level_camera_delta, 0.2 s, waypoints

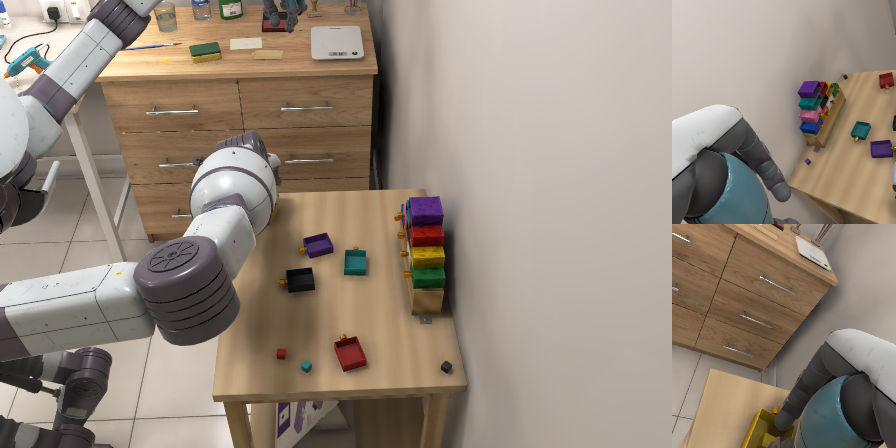R -173 984 1112, 0 100 1, 29 -1 96, 2, tips 22 42 153, 24 74 155, 9 54 93. L -119 634 1295, 1 100 1, -80 0 60, 8, tips 21 -39 153, 24 -79 155, 9 -54 92. Base. Camera 1834, 0 69 72, 100 1 0

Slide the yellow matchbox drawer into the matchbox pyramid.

R497469469500505500510t500493500i499507500m500500500 L496526490502523497499t500498500i500502500m500500500 B500500500
